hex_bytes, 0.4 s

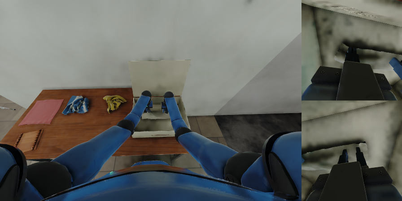R 139 825 487, 0 100 0, 100 0 3, 28. L -32 820 494, 0 100 0, 100 0 4, 2. Base. Camera 874, 0 80 60, 100 0 0

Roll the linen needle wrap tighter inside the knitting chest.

8127F9824800800800B3B800800800800800800FD8800800800
